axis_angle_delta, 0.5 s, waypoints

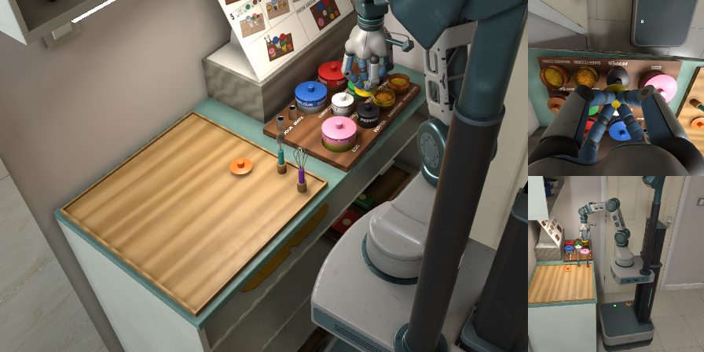R 355 -375 957, 0 1 -100, 70 71 1, 11, tips 0 -15 156, 15 0 156, 0 15 156, -16 0 156. Base. Camera -188 668 1838, 46 -53 -72, -80 -60 -7

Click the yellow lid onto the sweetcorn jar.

position: -1.5 -7.4 -4.2; rotation: -0.44 -0.06 -0.89 1.3; gripper: 0.0; thumb: 0.0 1.7 -1.0; index: -2.7 0.0 -1.7; middle: 0.0 -2.7 -1.7; ring: 2.7 0.0 -1.7
base: 0.0 0.0 0.0
